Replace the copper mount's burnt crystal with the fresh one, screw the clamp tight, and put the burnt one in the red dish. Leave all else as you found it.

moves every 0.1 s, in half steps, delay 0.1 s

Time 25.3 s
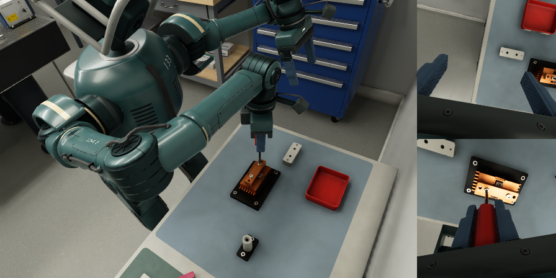C547 R514639368500600500499500400024e461584316 L548619410525595482440500420102e543606483

R500502500501386502500e503514498
R501502502501384502500
R498502501501386502500
R498502501501386502500
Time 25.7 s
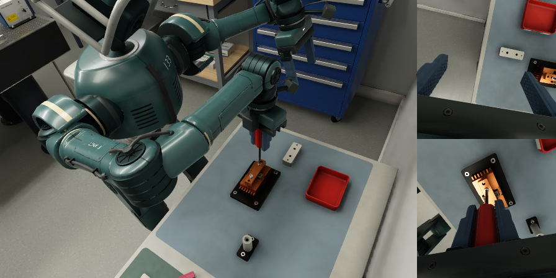C547 R514639368500600500573500432024e462588316 L548619410525595482440500420102e543606483

R498502501501386502500
R498502501501386502500
R498502501501386502500
R500502500501386502500
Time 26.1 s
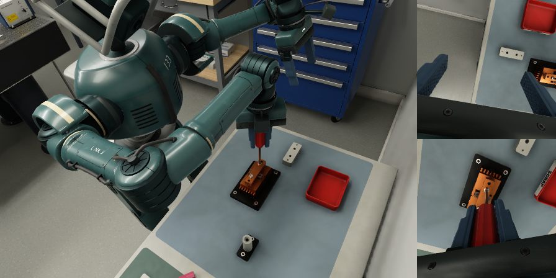C547 R514639368500600499600500507024e462591315 L548619410525595482440500420102e543606483

R500502500501386502500
R500502500501386502500
R500502500501386502500
R500502500501386502500
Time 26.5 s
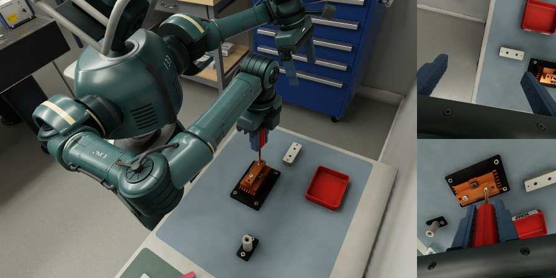C547 R514639368500600500562500578024e463595315 L548619410525595482440500420102e543606483

R500502500501386502500
R500502500501386502500
R500502500501386502500
R500500500501396502500
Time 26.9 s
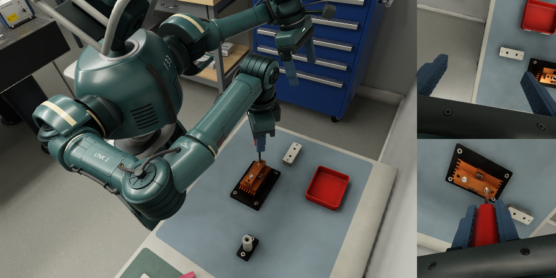C547 R514639368500600500484500599024e463597315 L548619410525595482440500420102e543606483

R500494500501448502500
R500488500500508500500
R500488503500562500500
R500496503499594498500e498484501
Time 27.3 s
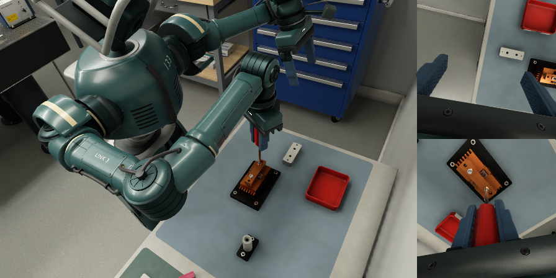C547 R514637368500600500462500593024e464598315 L548619410525595482440500420102e543606483

R501500502499608498500
R500500500500610497500
R500500500502610499500
R500500500500610500500
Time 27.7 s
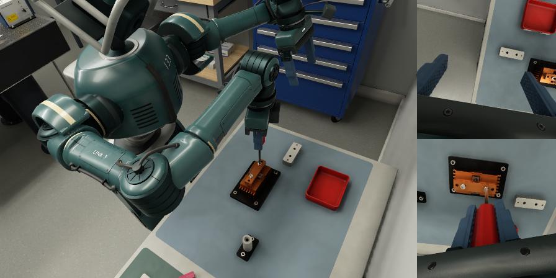C547 R514637368500600500538500592024e463595315 L548619410525595482440500420102e543606483

R503498500499612498500
R501498502499612498500e498482504
R500500500499610498500
R502500499499610498500
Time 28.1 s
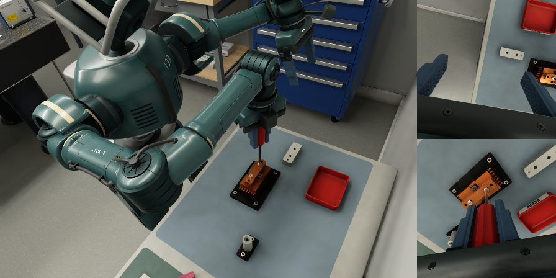C547 R514637368500600500593500536024e463592315 L548619410525595482440500420102e543606483

R502500499500612497500
R500500500500612497500
R500500500499610498500e495478504
R502500499500610500500
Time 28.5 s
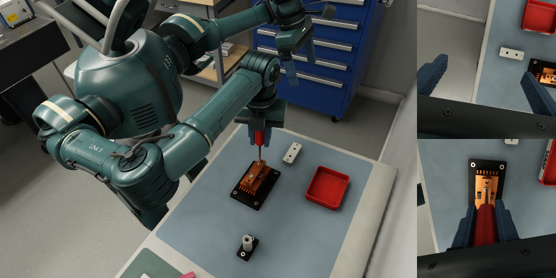C547 R514637368500600500591500458024e462589315 L548619409525595482440500420102e543606483

R502498499499612498500
R500500497499612498500
R500500500499612498500
R500500500499610498500
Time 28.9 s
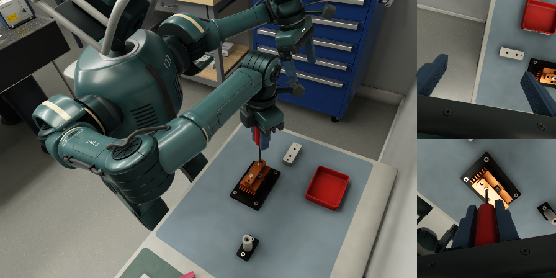C547 R514637368500600500532500405024e461585316 L548619410525595482440500420102e543606483

R500498500499610498500
R499500498499610498500
R499500498500610497500e492474506
R499500498500612497500
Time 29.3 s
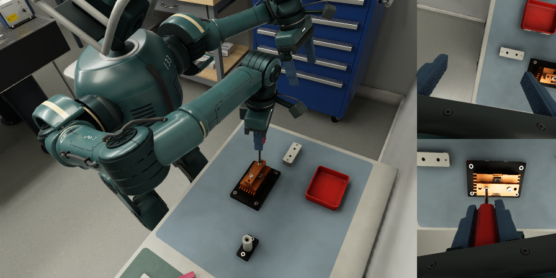C547 R514638368500600499455499411024e460581317 L548619410525595482440500420102e543606483

R499498498500612500500
R499500498500610500500
R500500500499610498500
R497502500499604498500
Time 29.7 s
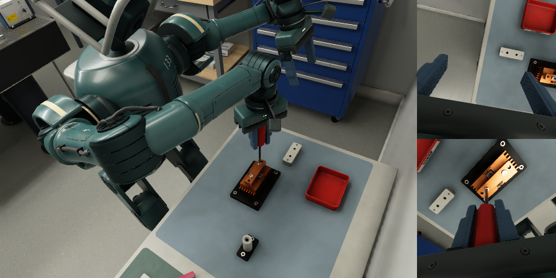C547 R514637367500600500404500471024e458576319 L548619410525595482440500420102e543606483

R498506501499566498500
R500512500500526500500
hold
hold
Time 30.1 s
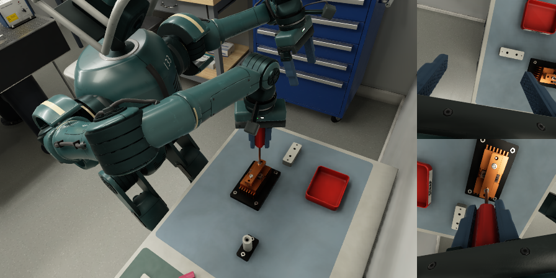C547 R514639368500600500401500511024e458573320 L548619410525595482440500420102e543606483

hold
R500502500500454500500
R500502500501408502500
R502502499500388503500
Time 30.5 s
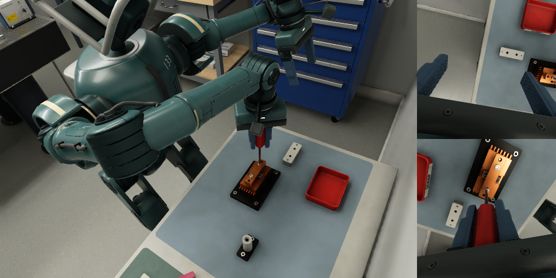C547 R514639368500600500401500490024e458574319 L548619410525595482440500420102e543606483

R502502499500386503500
R500502500501384502500
R500502500501384502500e505520494
R501502502501384502500
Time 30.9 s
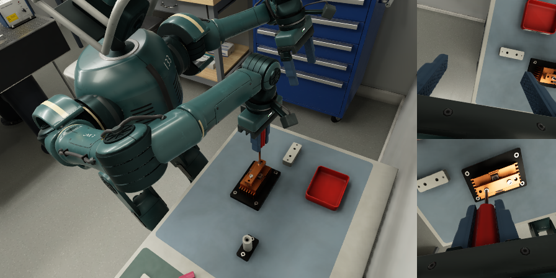C547 R514639368500600500440500420024e459580317 L548619410525595482440500420102e543606483

R501502502500386503500
R501502502501386502500
R500502500501386502500
R500502500501386502500
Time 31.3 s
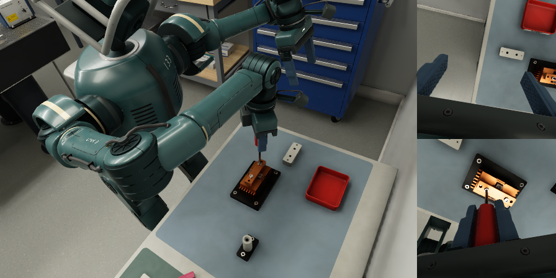C547 R514639368500600500518500402024e461584316 L548619410525595482440500420102e543606483

R498502501501386502500
R498502501501386502500
R498502501501386502500
R498502501501386502500
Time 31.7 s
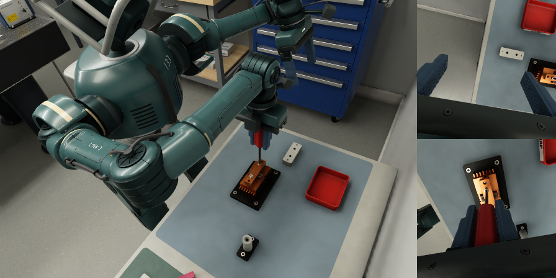C547 R514639368500600500585500447024e462588316 L548619410525595482440500420102e543606483

R498502501501386502500
R500502500501386502500
R500502500501386502500
R500502500501386502500e502508499
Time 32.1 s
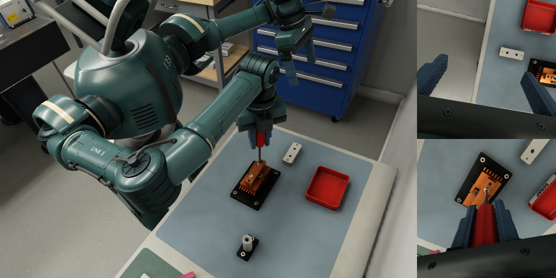C547 R514639368500600500596500527024e462592315 L548619410525595482440500420102e543606483

R500502500501386502500
R500502500501386502500
R500502500501386502500
R500502500501386502500
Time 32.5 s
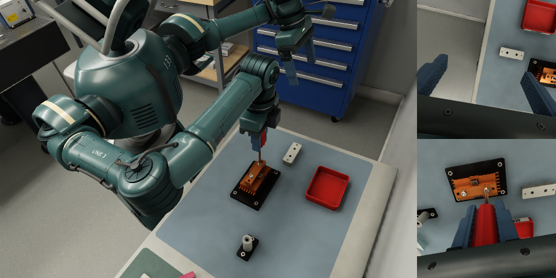C547 R514639368500600500546500589024e463594315 L548619410525595482440500420102e543606483

R500502500501386502500
R500502500501386502500
R500500500501396502500
R500494500500448500500
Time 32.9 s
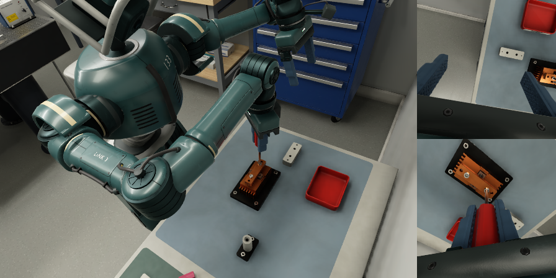C547 R514639368500600500466500594024e463597314 L548619410525595482440500420102e543606483

R501488502500508500500
R500488503500562500500
R500494503499594498500
R500500500499608498500
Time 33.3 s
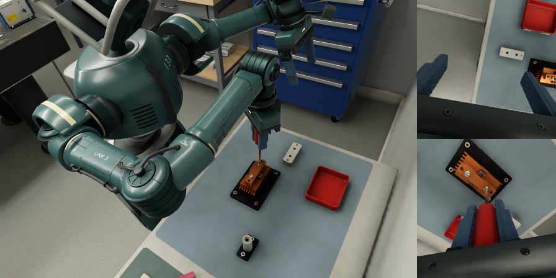C547 R514637368500600500480500598024e464596315 L548619410525595482440500420102e543606483

R500500500499610498500
R500500500502612499500
R501500502500612497500e496482501
R501500502499610498500
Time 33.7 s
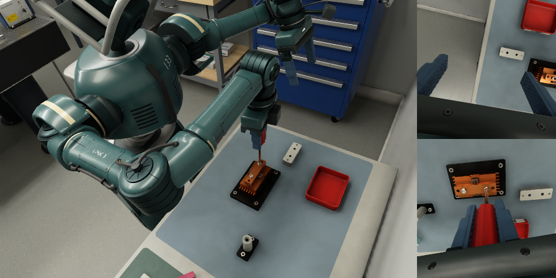C547 R514637368500600500557500582024e463594315 L548619410525595482440500420102e543606483

R501498502499610498500
R502498499500610497500
R500500497502612499500
R500500500500612500500
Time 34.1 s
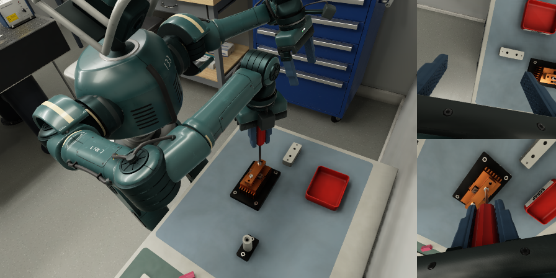C547 R514637368500600500599500516024e462591315 L548619410525595482440500420102e543606483

R501500502499610498500
R501500502499610498500
R502500499499612498500e495478504
R500500497499612498500
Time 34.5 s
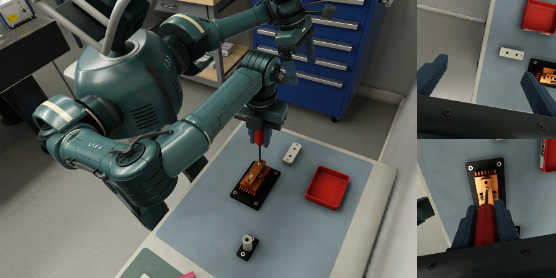C547 R514637368500600500580500440024e462588316 L548619410525595482440500420102e543606483

R499500498499610498500
R500500497499610498500
R502500499499612498500
R500500500499612498500
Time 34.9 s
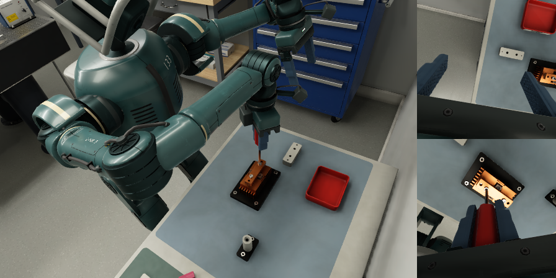C547 R514637368500600500512500401024e461583316 L548619410525595482440500420102e543606483

R499498498500612497500e492472506
R499498498500610497500
R499500498500610500500
R499500498500612500500
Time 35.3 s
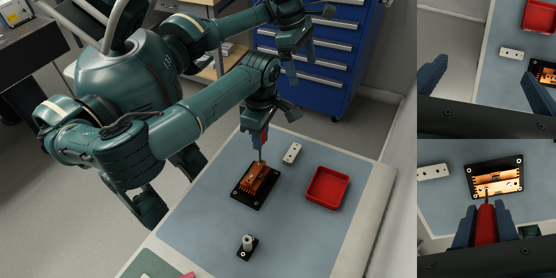C547 R514637368500600500437500423024e459578318 L548619410525595482440500420102e543606483

R500500500499612498500
R497500500499610498500
R498500501499602498500
R500506500500566500500
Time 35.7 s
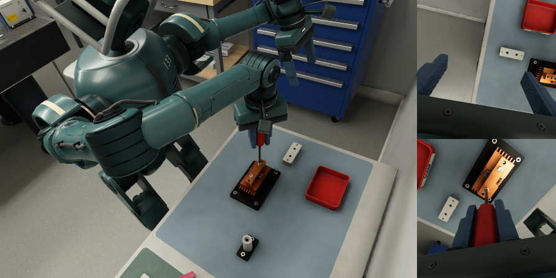C547 R514637368500600500400500492024e458573320 L548619410525595482440500420102e543606483

R500512500500526500500
R500510500
hold
hold
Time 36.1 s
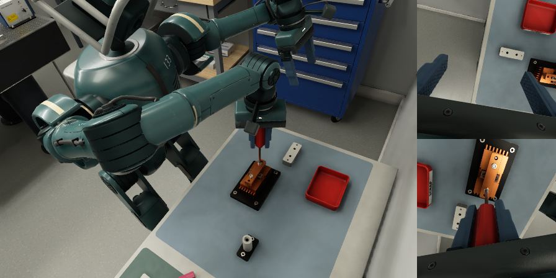C547 R514639368500600500401500512024e457572321 L548619410525595482440500420102e543606483

R500502500500458500500
R502502499501414502500
R502502499500394503500
R502502499501392502500
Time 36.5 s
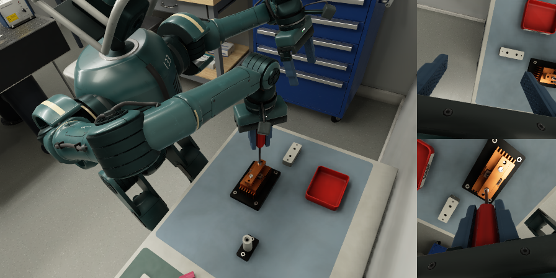C547 R514639368500600500404500473024e458574319 L548619410525595482440500420102e543606483

R500502500501392502500
R500502500501392502500e505520494
R501502502501392502500
R501502502501392502500
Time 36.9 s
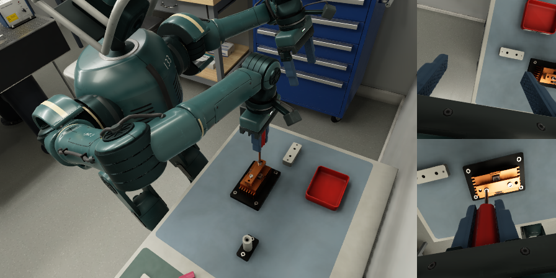C547 R514639368500600500450500414024e459579318 L548619410525595482440500420102e543606483

R501502502501392502500
R500502500501392502500
R500502500501392502500
R500502500501392502500
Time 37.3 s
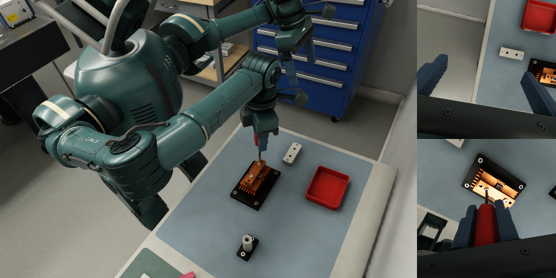C547 R514639368500600500524500403024e461583317 L548619410525595482440500420102e543606483

R500502500501392502500
R498502501501392502500
R498502501501392502500
R498502501501394502500
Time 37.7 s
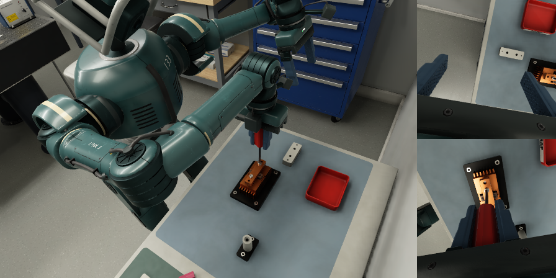C547 R514639368500600500586500448024e462588316 L548619410525595482440500420102e543606483

R500502500501394502500
R498502501501394502500e502508499
R498502501501394502500
R498502501501392502500
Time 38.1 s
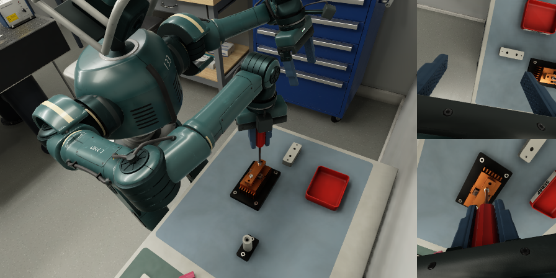C547 R514639368500600499598500522024e462591315 L548619409525595482440500420102e543606483

R500502500501392502500
R500502500501394502500
R500502500501394502500
R500500500501404502500
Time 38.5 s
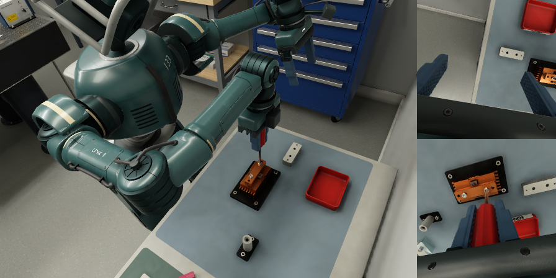C547 R514639368500600499554500584024e463593315 L548619410525595482440500420102e543606483

R500494500501452502500
R500484500500510500500
R501480502500562500500
R501482502499596498500
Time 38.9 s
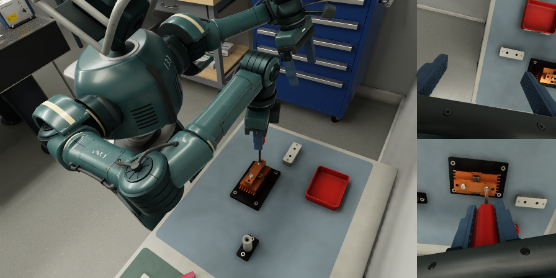C547 R514637368500600500536500593024e463594315 L548619410525595482440500420102e543606483

R500486500499610498500
R499486498500612497500
R498486494500614497500
R497486492499614498500e489470499
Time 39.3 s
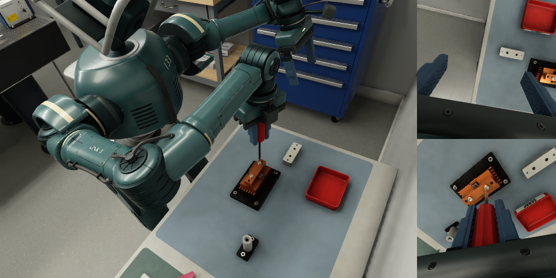C547 R514634368500600500592500540024e462590315 L548619410525595482440500420102e543606483

R496486491500612500500e486468498
R494486489499612498500
R493486488499612498500
R489488486499612498500
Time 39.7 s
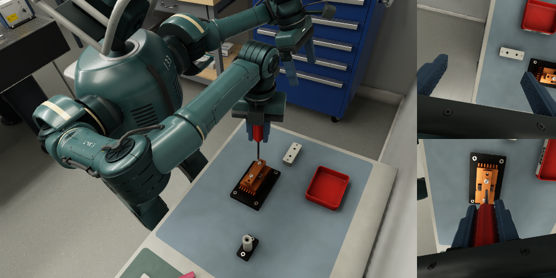C547 R513631366500600500592500461024e460584315 L548619410525595482440500420102e543606483

R489492483500614497500
R491498484499612498500
R491500484499612498500
R489500486499612498500
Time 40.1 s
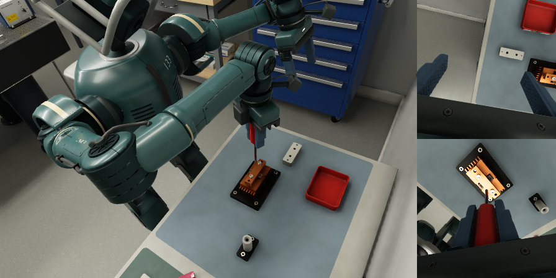C547 R511629363500600500534500406024e456579313 L548619409525595482440500420102e543606483

R489500486499614498500e478472494
R491500484500614500500e479470499
R492500486499612498500
R491500489499612498500
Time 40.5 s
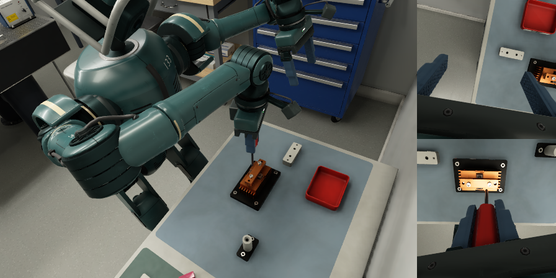C547 R508630360500600500454500411024e452574312 L548619410525595482440500420102e543606483

R492498493499612498500
R495498494499612498500
R498500497499612498500
R497500500499614498500
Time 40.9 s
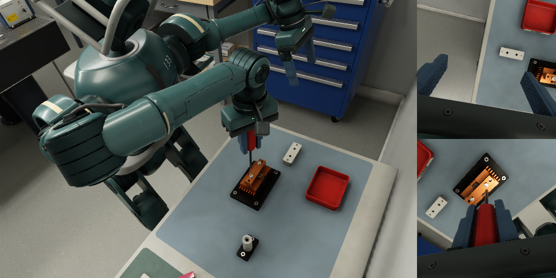C547 R507629358500600500404500472024e448568313 L548619410525595482440500420102e543606483

R498500501499612498500e487464523
R500500500499604498500
R500498500500568500500
hold
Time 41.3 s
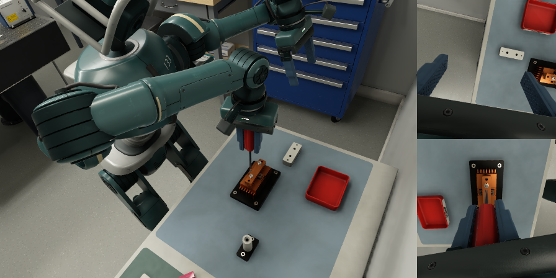C547 R507630358500600499412500547024e446562318 L548619410525595482440500420102e543606483

R500500500
hold
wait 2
R500514500
R501530502
